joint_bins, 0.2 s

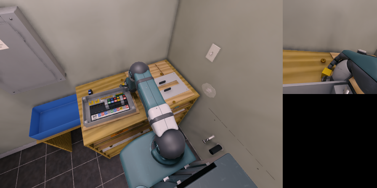R joints 4 71 87 -35 38, 746 -11 24, 43 34 -83, 82 -54 20, 18, tips 15 24 124, 15 70 125, 6 44 69. Torso joints 748. Base. Head -24 54. Camera 8 142 870, 54 -24 -81, -41 -91 0

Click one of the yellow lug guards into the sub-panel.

128 128 128 128 128 49 129 127 128 128 128 128 128 127 128 128 128 128 128 128 128
